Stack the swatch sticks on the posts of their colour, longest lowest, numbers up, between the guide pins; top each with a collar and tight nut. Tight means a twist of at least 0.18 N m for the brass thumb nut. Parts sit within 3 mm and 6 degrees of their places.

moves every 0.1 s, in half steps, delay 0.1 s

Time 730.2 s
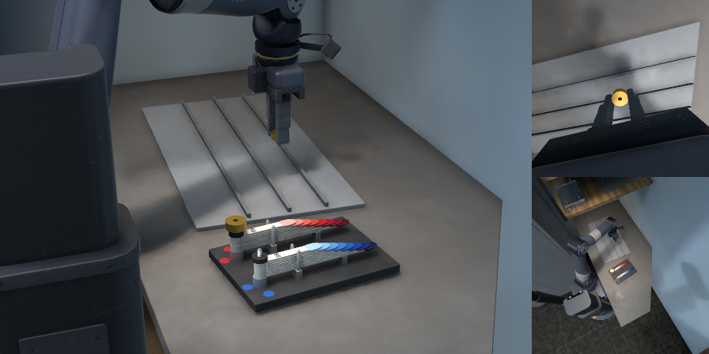C526 R508642575500600500533500406026e454555520

R491490394498496500500
R489490393498496500500
R491488394498496500500
R490486395
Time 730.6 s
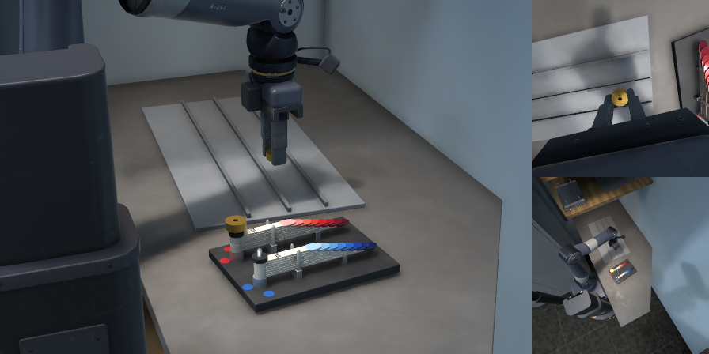C526 R506640551500600501536501407026e445550505

R490486395498496502500
R491486394
R491486392498496500500
R491488392498496500500
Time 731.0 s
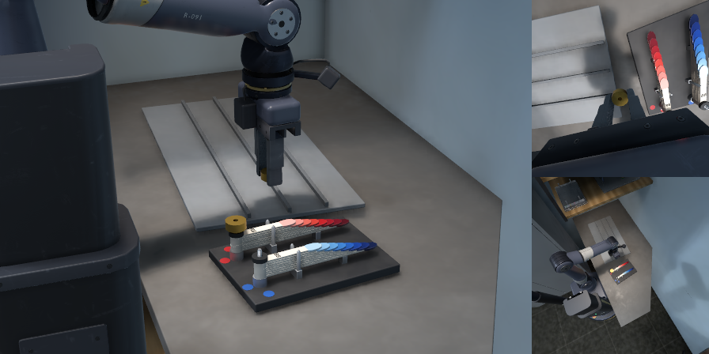C526 R503638528500600501538500408026e434549496

R493490394498496500500
R493492394
R492496396498498500500
R492500408498498502500
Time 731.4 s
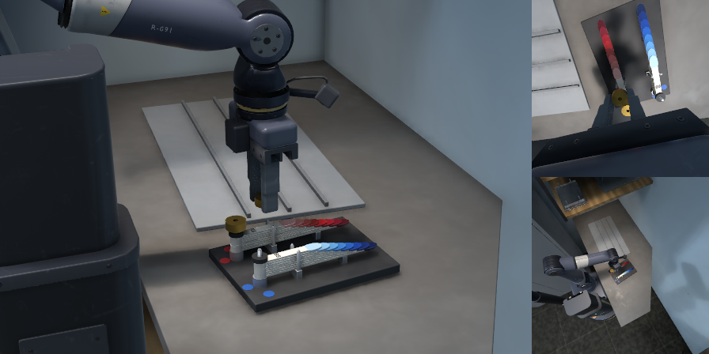C526 R501636505501600501541500409026e423549492

R495500421498498502500
R496504436
R497508450
R500510471
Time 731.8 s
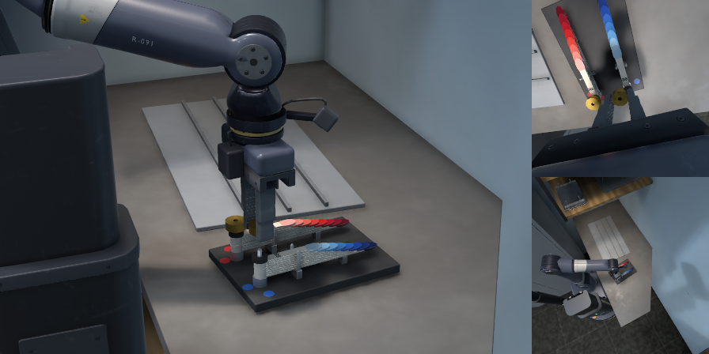C526 R499637489500600501542500409026e420549495

R501510486
hold
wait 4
R502500502
hold
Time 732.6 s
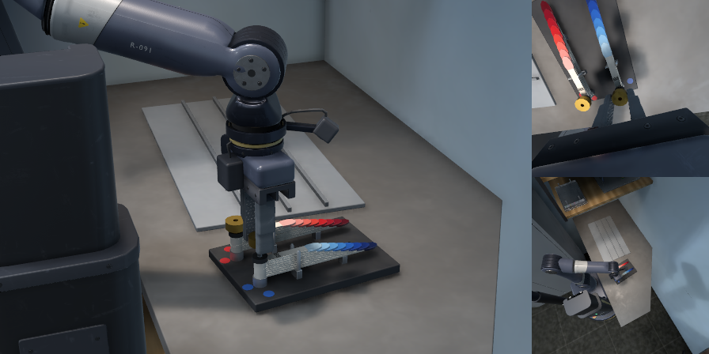C526 R499639486500600500542500409026e421549495

hold
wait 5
R500502500500498500500
R500506500
R500510502
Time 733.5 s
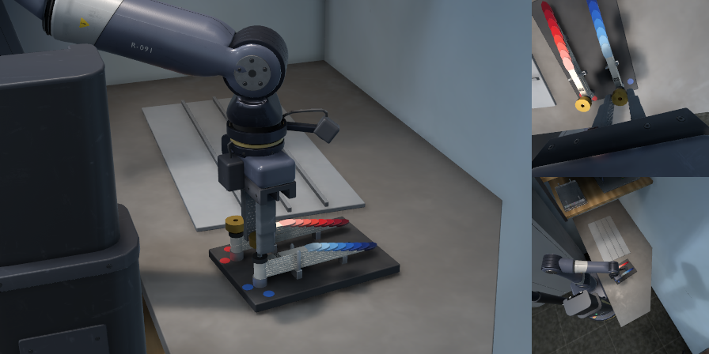C526 R499639486500600500542500409026e421549495

R498512502
R500512500
R500510500
R500500500
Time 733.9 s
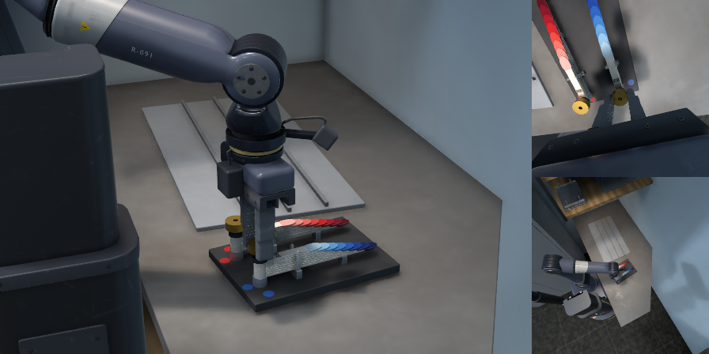C526 R499641486500600500543500410026e422549495

hold
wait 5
R502500500500500500510
R502500500500500500509
hold
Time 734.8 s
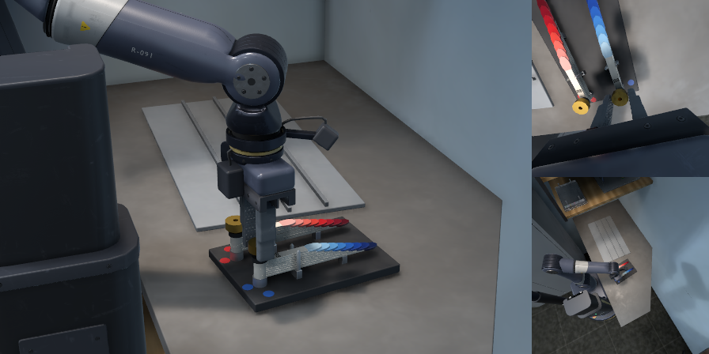C526 R499641486500600500543500410034e422549495

hold
hold
R500500502500468500500
R500500502500424500500
R500500500500400500500
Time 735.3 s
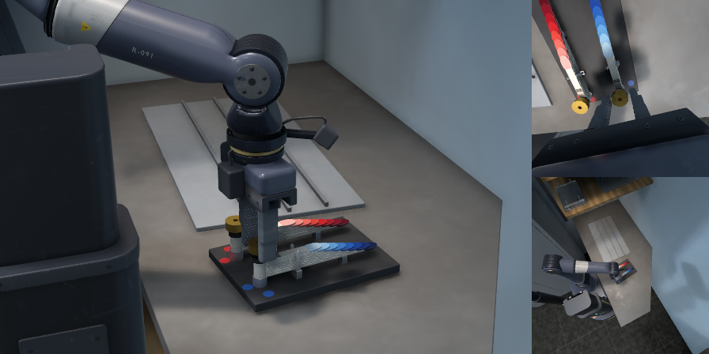C526 R499641487500600500551500414035e422549495

R500500500500394500500
R500498500500394500500
R500498500500392500500
R500500500498392500500
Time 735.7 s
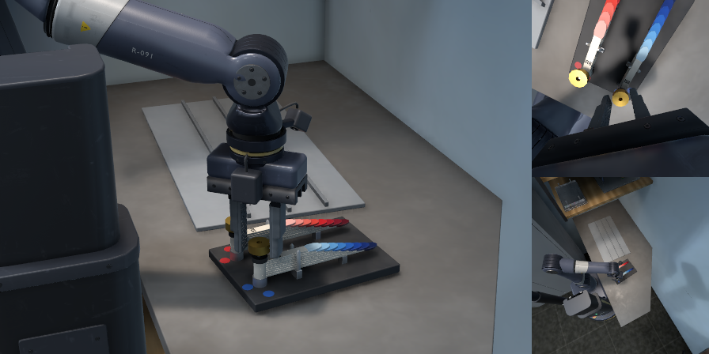C526 R499641486500600500596500474035e422549495

R500500502498394500500
R500500502500394500500
R500500500500394500500
R500500500500408500500
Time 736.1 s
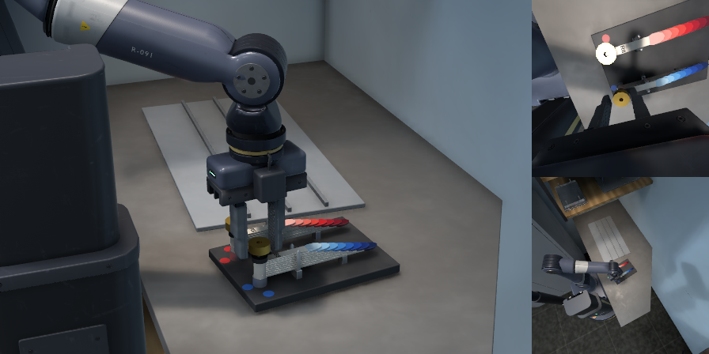C526 R499641487500600500586500551035e422549495

R500500500500430500500
R500500500500460500500
R500500502500484500500
hold
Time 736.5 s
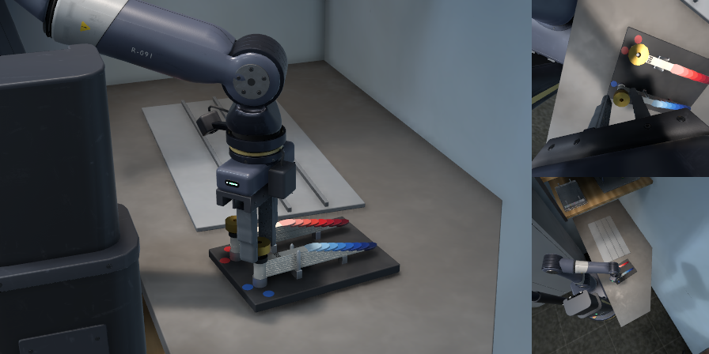C526 R499641486500600500548500588035e422549495

hold
R502500502
R503500503500500500486
hold
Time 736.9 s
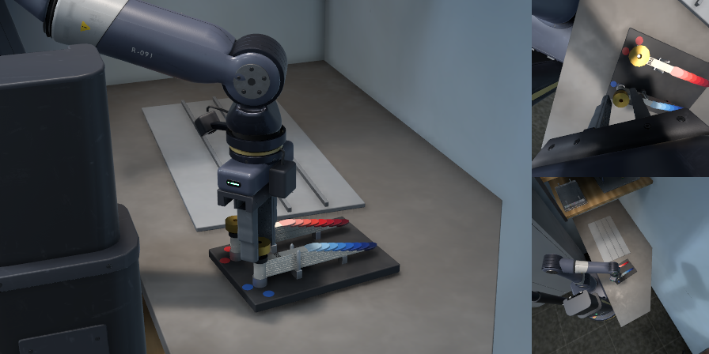C526 R499641487500600500547500588035e422549495

hold
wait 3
R500500502500508500490
R500500502500544500500
R500500502500582500500
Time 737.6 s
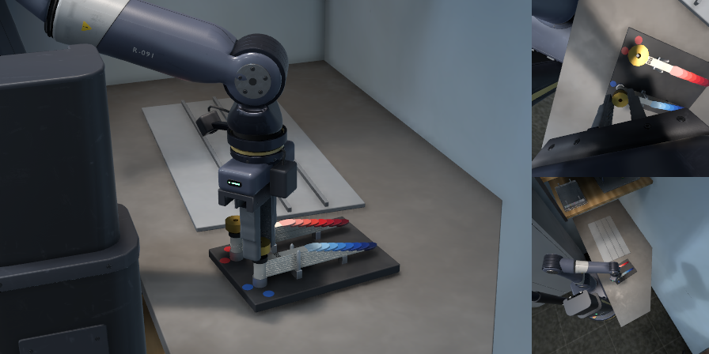C526 R499641487500600500549500587027e422549495

R500500502500600500500
R500500502500602500500
R500500502500604500500
R500500502500604500500
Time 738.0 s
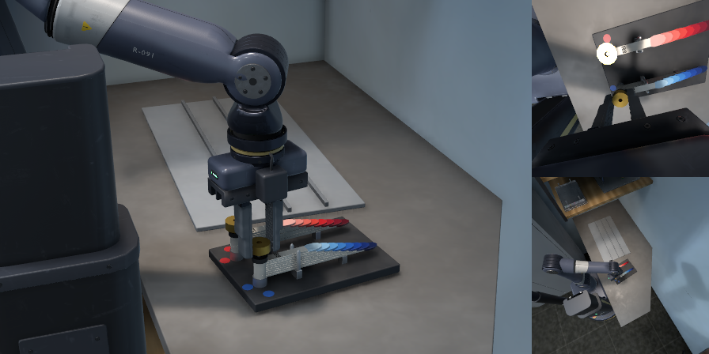C526 R499641487500600500593500537027e422549495

R500500502500604500500
R500500502500604500500
R500500502500602500500
R500500502500602500500
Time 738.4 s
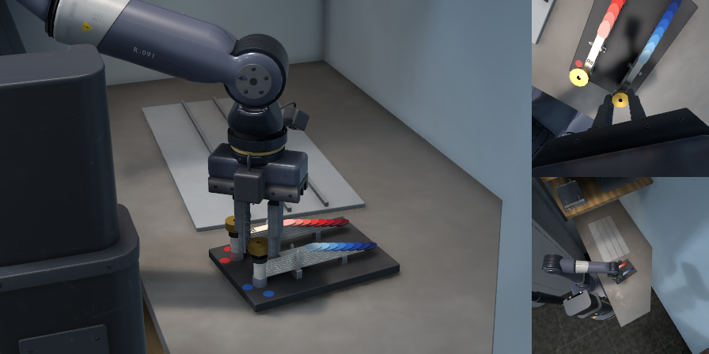C526 R499641487500600500592500460027e422549495

R500500502500602498500
R500500502500604498500
R500500502500604500500
R500500502500604500500
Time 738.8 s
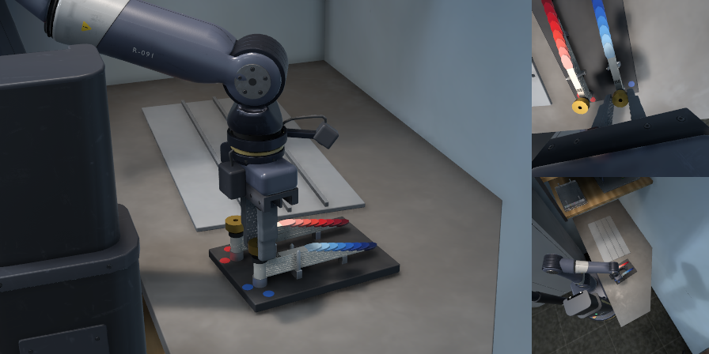C526 R499641487500600500538500408027e422549495

R500500502500604500500
R500500502500602500500
R500500502500602500500
R500500502500604500500
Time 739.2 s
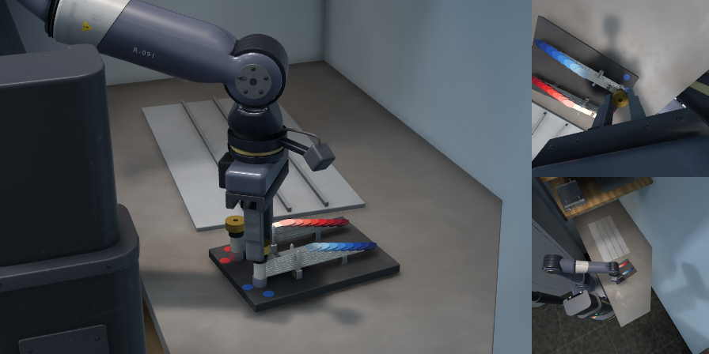C526 R499641487500600500462500407027e422549495

R500500502500604500500
R500500502500602498500
R500498502500604498500
R500498502500604500500
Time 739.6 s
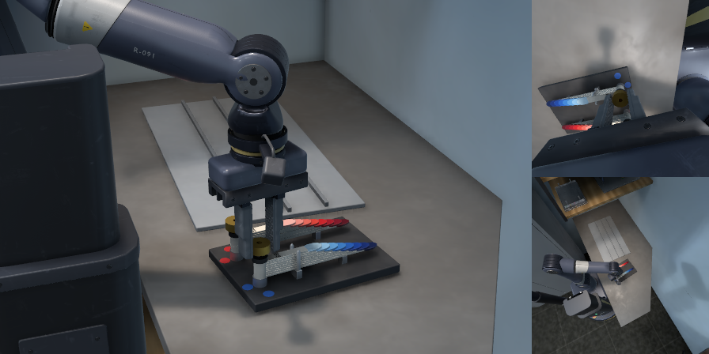C526 R499641487500600500408500461027e422549495

R500498502500602500500
R500498502500604498500
R500498502500604498500
R500498502500604498500
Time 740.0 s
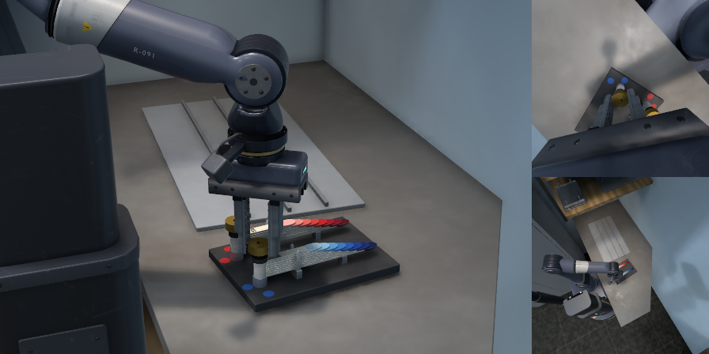C526 R499641487500600500407500537027e422549495

R500498502500604500500
R500498502500600500500
R500498502500582498500
R500498502500558498500
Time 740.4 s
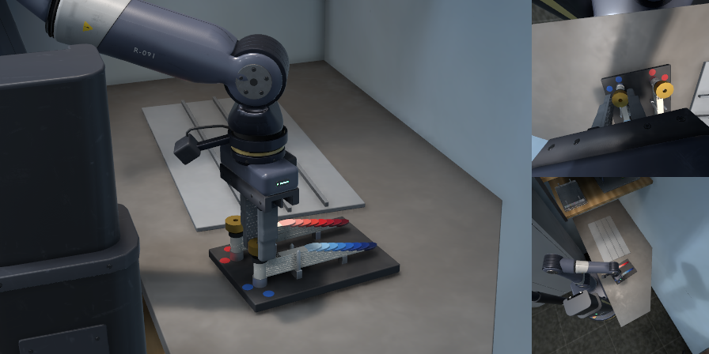C526 R499641487500600500460500591027e422549495

R500498502500532500500
hold
hold
R500498502500500500510
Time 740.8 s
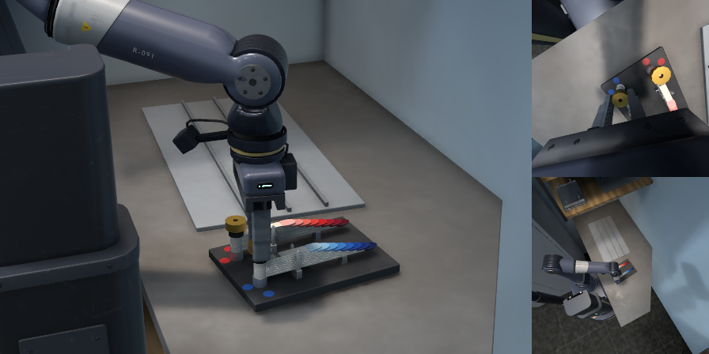C526 R499641487500600500486500599027e422549495

R500498502500500500508
hold
hold
R502500500500492500500
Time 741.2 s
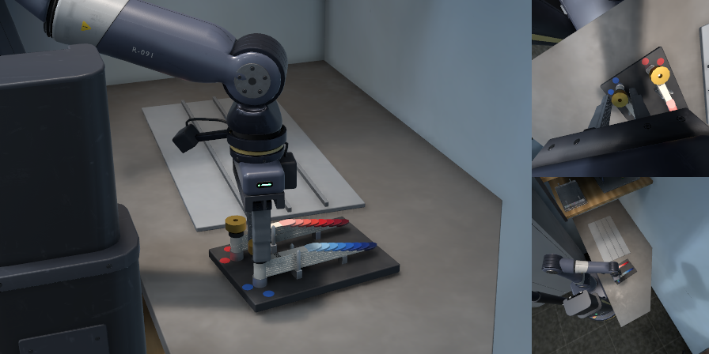C526 R499641487500600500486500599035e422549495

R500500500500456500500
R500500500500416500500
R500500500500398500500
R500500502500396500500
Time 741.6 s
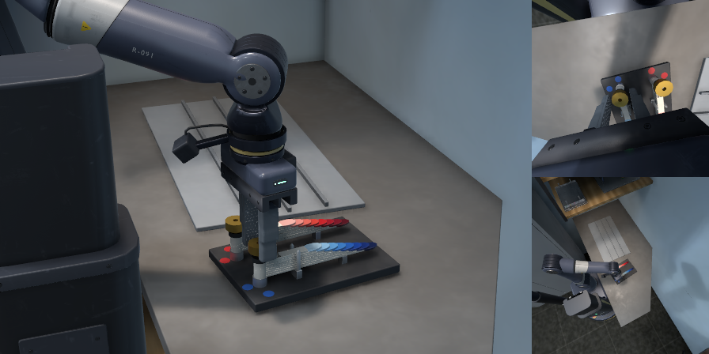C526 R499641487500600500446500584035e422549495

R500500502500394500500
R500500500500394500500
R500500500500394500500
R500500500498394500500
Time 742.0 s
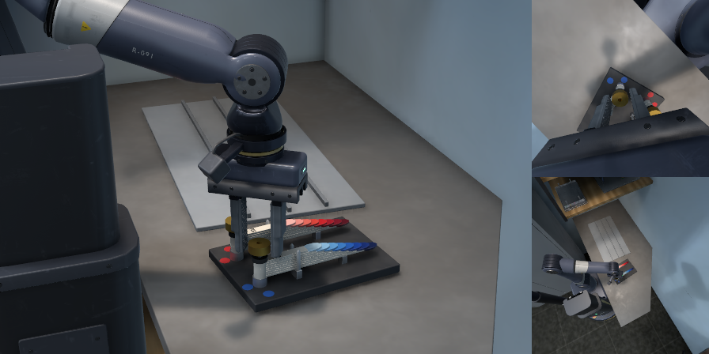C526 R499641487500600500402500521035e422549495

R500500500498396500500
R500500502500396502500
R500498502500396502500
R502498500500396500500
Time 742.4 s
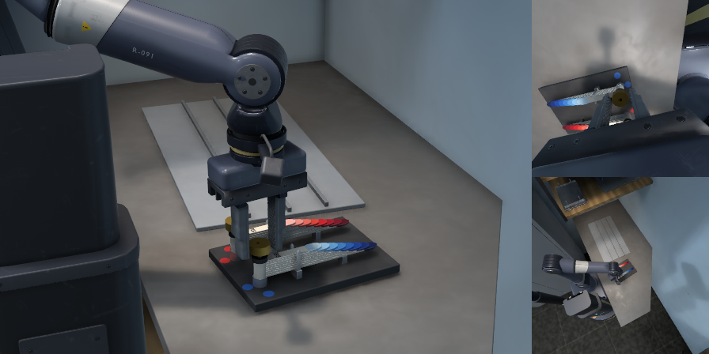C526 R499641487500600500416500445035e422549495

R500500500500394500500
R500500500500396500500
R500500502500396500500
R500500500500394500500
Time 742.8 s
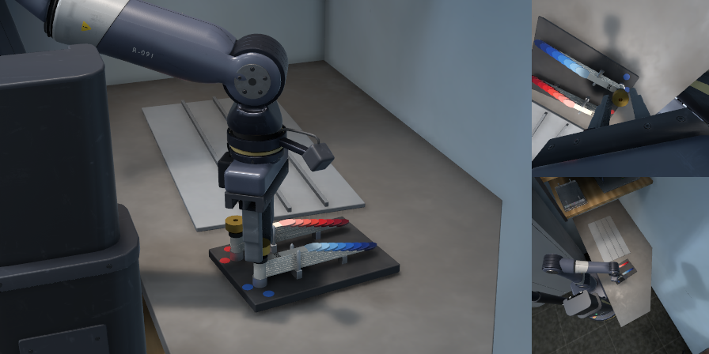C526 R499641487500600500480500402035e422549495

R500500500498394500500
R500500500498396500500
R500500502500394502500
R500500502500396502500
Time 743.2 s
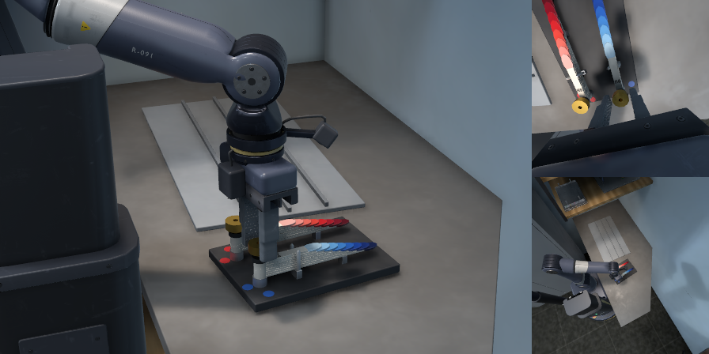C526 R499641487500600500556500417035e422549495

R500500500500396500500
R500500500500394500500
R500500500500394500500
R500500502500394500500
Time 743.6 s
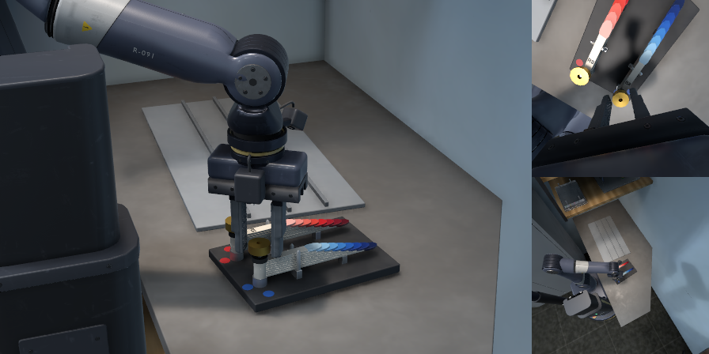C526 R499641487500600500598500482035e422549495

R500498502500394500500
R500498500500396500500
R502500500500396500500
R500500500500400500500
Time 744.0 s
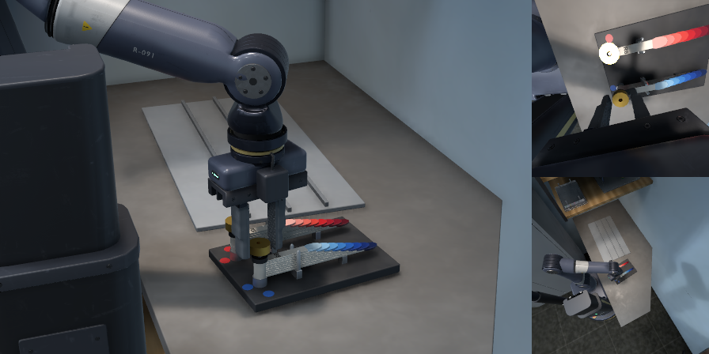C526 R499641487500600500582500557035e422549495

R500500500498418500500
R500500500500440500500
R500500502500468500500
hold
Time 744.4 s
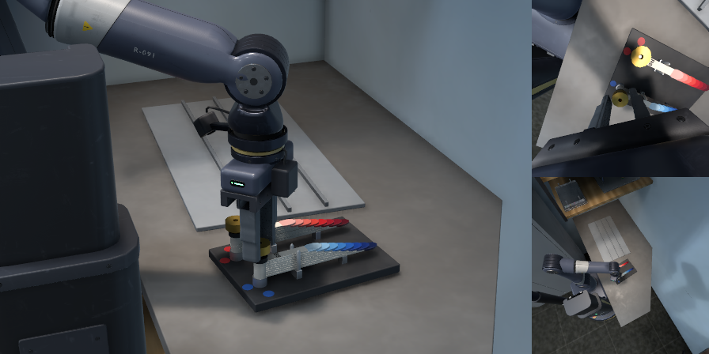C526 R499641487500600500540500592035e422549495

hold
R500500500500500500486
hold
hold
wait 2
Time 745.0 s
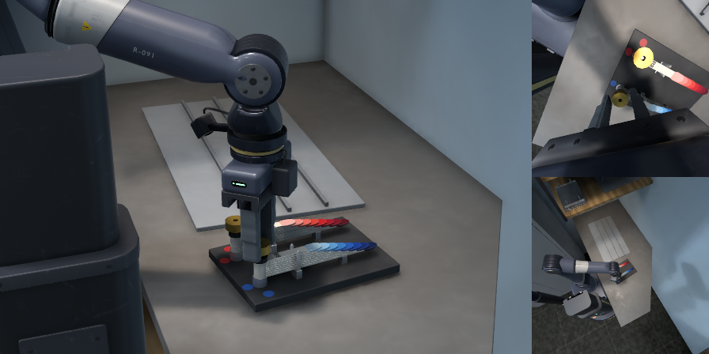C526 R499641487500600500538500592035e422549495

hold
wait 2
R502500502500508500493
R502500502500544500500
R502500502500582498504
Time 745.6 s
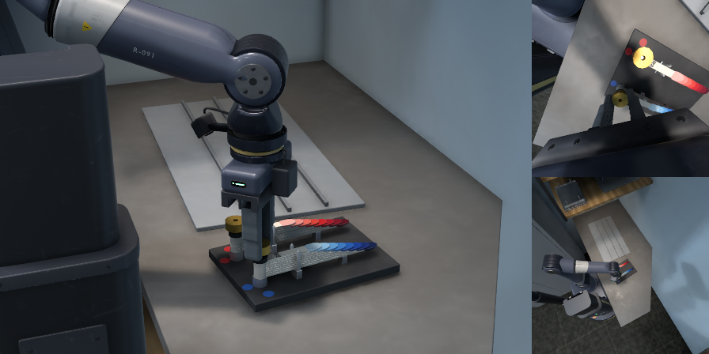C526 R499641487500600500540500591026e422549495

R502500502500600498500
R502500500500606500500
R500500500500606500500
R500500500500604500500
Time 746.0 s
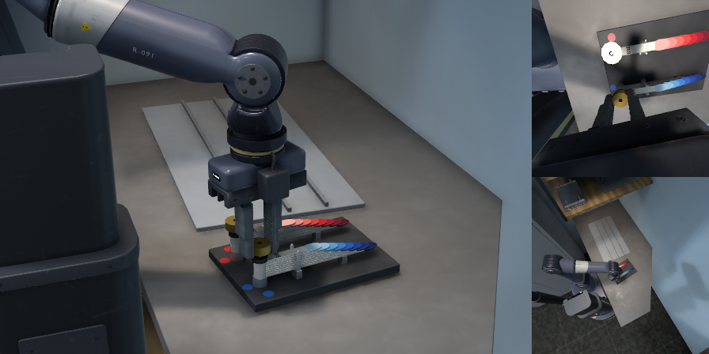C526 R499641487500600500589500545026e422549495

R500500500500604500500
R500500502500606500500
R500500502500604500500
R500500502500604498500
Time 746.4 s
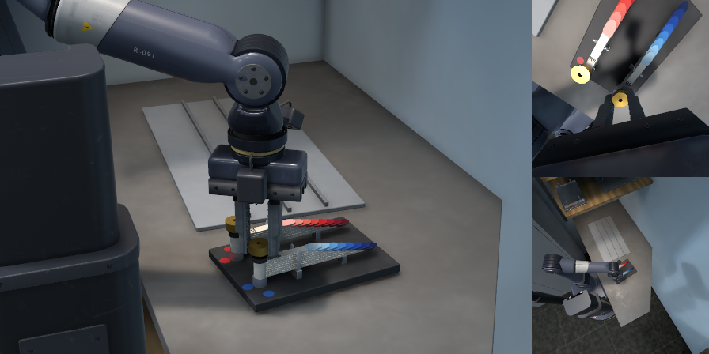C526 R499641487500600500595500468025e422549495

R500498502500604498500
R500498502500606500500
R500498502500606500500
R500498502500606500500
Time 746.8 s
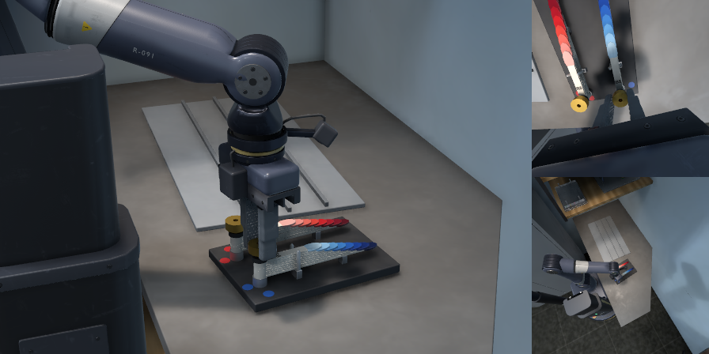C526 R499641487500600500544500410025e422549495

R500498502500606500500
R500498502500604500500
R500498502500606498500
R500498502500604498500
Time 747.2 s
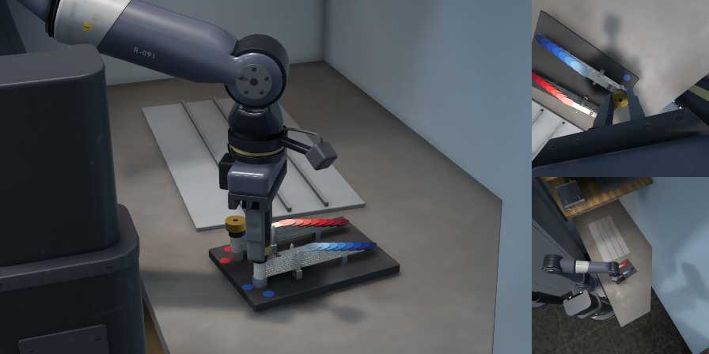C526 R499641487500600500466500406025e422549495

R500498502502604500500
R500498502502604500500
R500498502500606498500
R500498502500606498500
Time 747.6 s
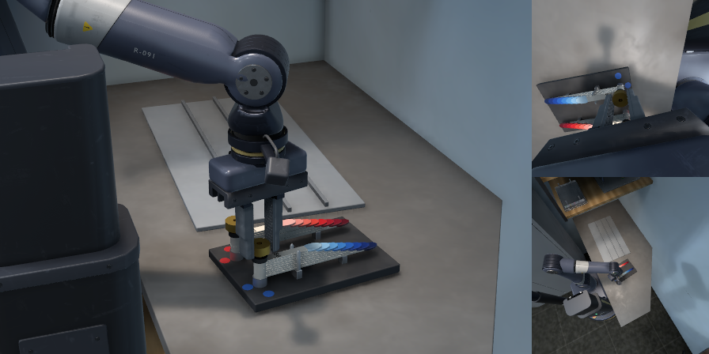C526 R499641487500600500410500457025e422549495

R500498502500604500500
R500498502500604500500
R500498502500606500500
R500498502500598500500
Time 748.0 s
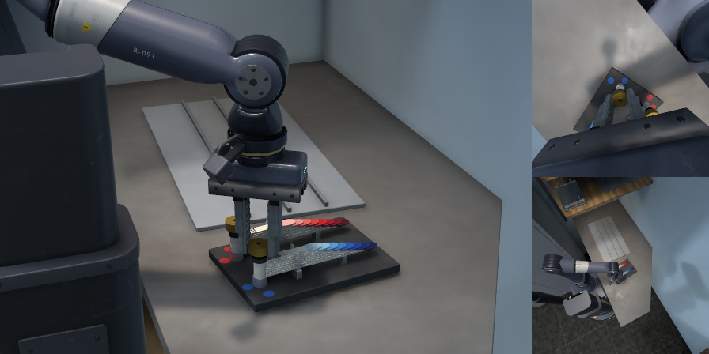C526 R499641487500600500406500534025e422549495

R502498502500560498500
R502498502500522498500
hold
R502498502500500500500
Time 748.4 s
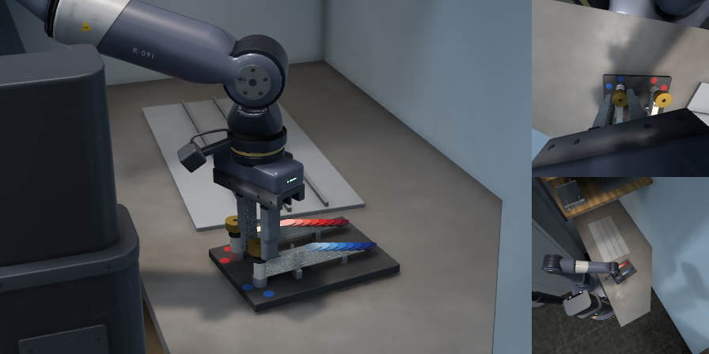C526 R499641487500600500432500573025e422549495

hold
R502498502500498500510
hold
hold
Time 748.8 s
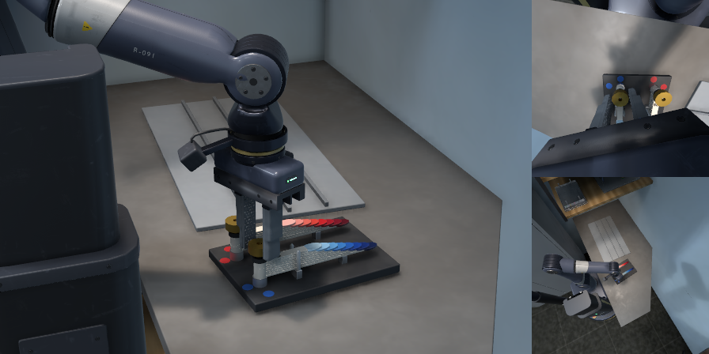C526 R499641487500600500432500573035e422549495

hold
R500500500500492500500
R500500500500454500500
R500500502500414500500
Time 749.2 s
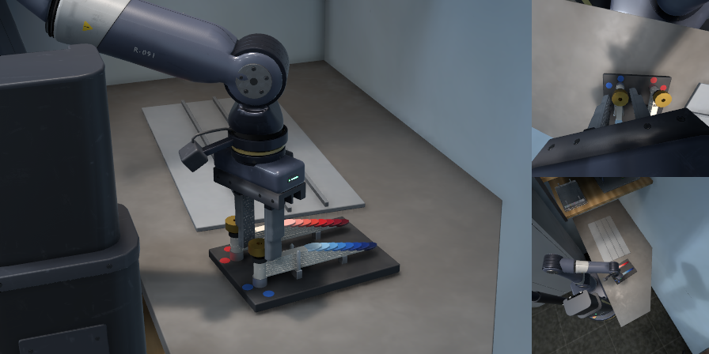C526 R499641487500600500427500569035e422549495

R500500502500396500500
R500500500500394500500
R500500500500392500500
R500500500500390500500
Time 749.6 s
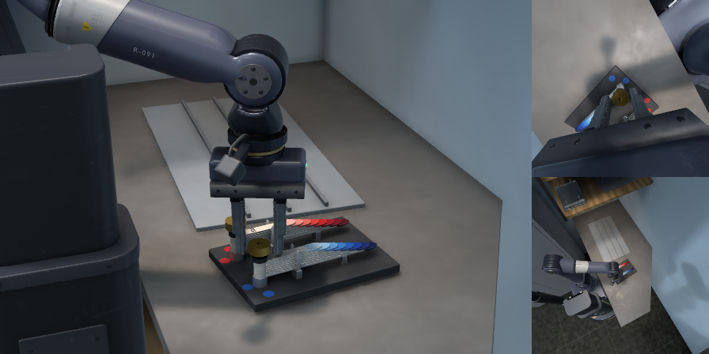C526 R499641487500600500400500498035e422549495

R500500500500390500500
R500500500500392500500
R500498502500390500500
R500498502498392500500
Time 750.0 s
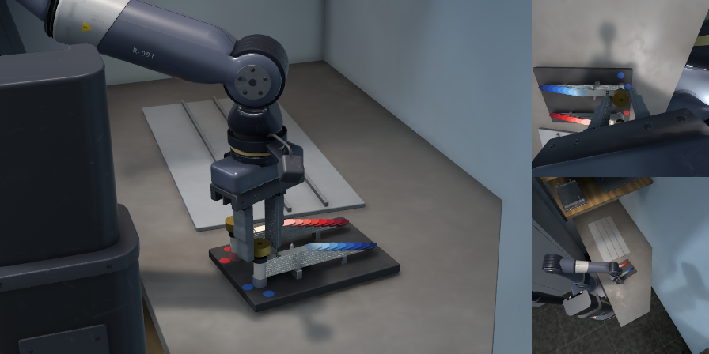C526 R499641487500600501434501425035e422549495

R500500500498392500500
R500500500500392502500
R500500500500392502500
R500500502500390500500
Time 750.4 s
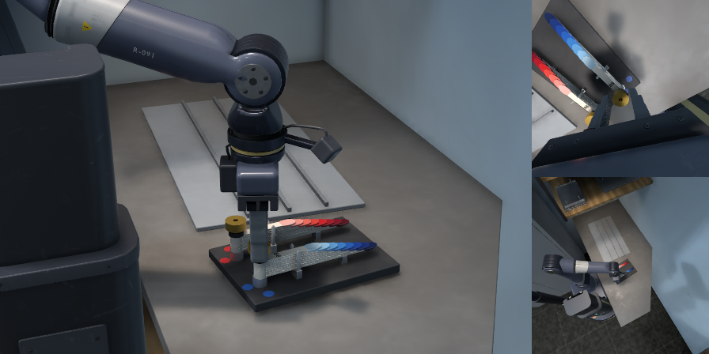C526 R499641487500600500509500400035e422549495

R500500502500392500500
R500500500500392500500
R500500500500390500500
R500500500500392500500
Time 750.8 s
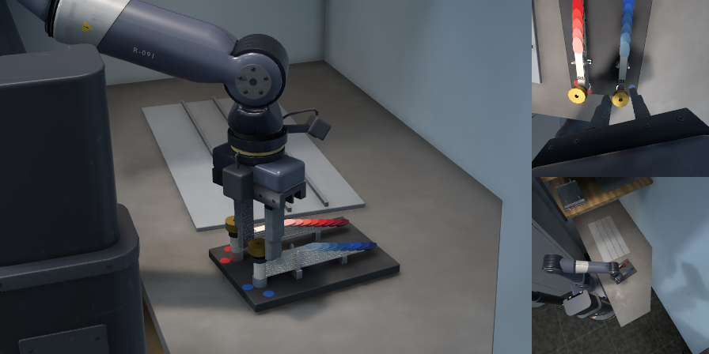C526 R499641487500600500579500439035e422549495

R500500500498390500500
R500500500498390500500
R500498502500392500500
R500498502500396500500
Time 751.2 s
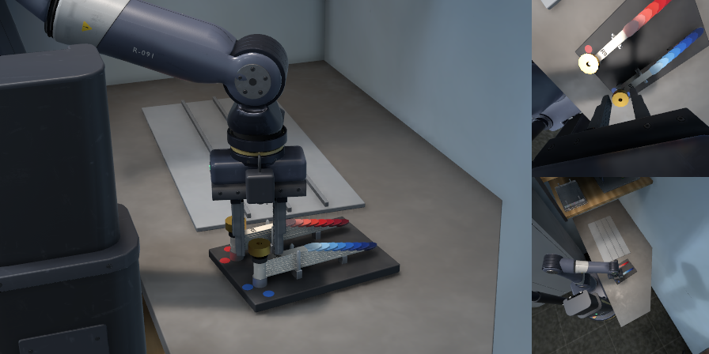C526 R499641487500600500599500516035e422549495

R500500500500412500500
R500500500500438500500
R500500500500466500500
hold
